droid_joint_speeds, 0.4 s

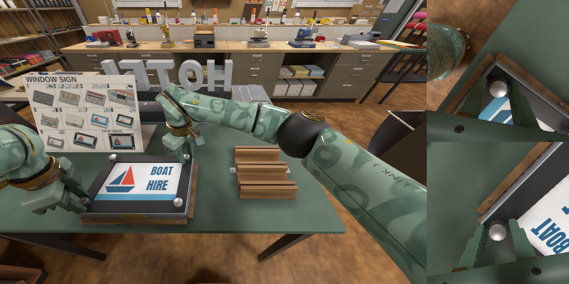R joints 95 -7 -85 68 -136 114 160, 501 95 71, 1 0 -100, -83 56 -1, 34. L joints 95 87 -87 136 121 -107 -161, 342 356 71, 1 1 -100, 91 42 1, 35. Torso joints 264. Base. Head 0 44. Camera 179 0 452, 72 0 -69, 0 -100 0

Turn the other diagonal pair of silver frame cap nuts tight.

[0.00, 0.00, 0.02, 0.00, -0.03, 0.03, 0.17, 0.69, 0.31, 0.00, -0.31, 0.00, 0.01, 0.01, -0.17, 0.68, -0.002, 0.000, 0.000, 0.000, 0.00, 0.00]
